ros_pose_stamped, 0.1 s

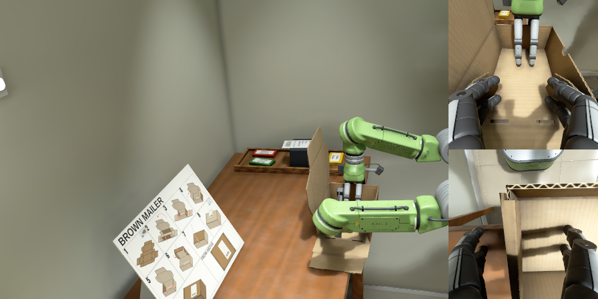R 537 -99 788, 1 2 -100, 3 100 2, 126, tips 18 -74 146, 18 74 146, -18 74 147, -18 -74 147. L 548 76 815, -3 -83 -56, -100 4 -1, 79, tips 18 48 147, 18 -47 146, -18 -47 146, -18 48 146. Base. Camera 374 1415 1638, 34 -86 -38, -94 -32 -12
right_pose: {position: {x: 0.5372, y: -0.0989, z: 0.7881}, orientation: {x: 0.013, y: 1.000, z: 0.008, w: 0.004}}
right_gripper: {position: 0.1261}
right_thumb: {thumb_x: 0.0184, thumb_y: -0.0737, thumb_z: 0.1463}
right_index: {index_x: 0.0184, index_y: 0.0743, index_z: 0.1465}
right_middle: {middle_x: -0.0184, middle_y: 0.0742, middle_z: 0.1467}
right_ring: {ring_x: -0.0184, ring_y: -0.0737, ring_z: 0.1472}
left_pose: {position: {x: 0.5478, y: 0.0762, z: 0.8149}, orientation: {x: 0.611, y: -0.638, z: 0.327, w: 0.337}}
left_gripper: {position: 0.0792}
left_thumb: {thumb_x: 0.0182, thumb_y: 0.0478, thumb_z: 0.1465}
left_index: {index_x: 0.0184, index_y: -0.0474, index_z: 0.1462}
left_middle: {middle_x: -0.0184, middle_y: -0.0474, middle_z: 0.1465}
left_ring: {ring_x: -0.0184, ring_y: 0.0475, ring_z: 0.1464}
base: {forward: 0.0000, left: 0.0000, turn_left: 0.000}

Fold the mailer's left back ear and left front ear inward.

right_pose: {position: {x: 0.5358, y: -0.0997, z: 0.7772}, orientation: {x: 0.017, y: 1.000, z: -0.001, w: -0.001}}
right_gripper: {position: 0.1173}
right_thumb: {thumb_x: 0.0182, thumb_y: -0.0713, thumb_z: 0.1476}
right_index: {index_x: 0.0184, index_y: 0.0708, index_z: 0.1484}
right_middle: {middle_x: -0.0184, middle_y: 0.0694, middle_z: 0.1485}
right_ring: {ring_x: -0.0184, ring_y: -0.0722, ring_z: 0.1476}
left_pose: {position: {x: 0.5500, y: 0.1038, z: 0.8142}, orientation: {x: 0.611, y: -0.638, z: 0.326, w: 0.337}}
left_gripper: {position: 0.0878}
left_thumb: {thumb_x: 0.0182, thumb_y: 0.0510, thumb_z: 0.1464}
left_index: {index_x: 0.0184, index_y: -0.0524, index_z: 0.1460}
left_middle: {middle_x: -0.0184, middle_y: -0.0492, middle_z: 0.1464}
left_ring: {ring_x: -0.0184, ring_y: 0.0493, ring_z: 0.1463}
base: {forward: 0.0001, left: 0.0000, turn_left: 0.000}
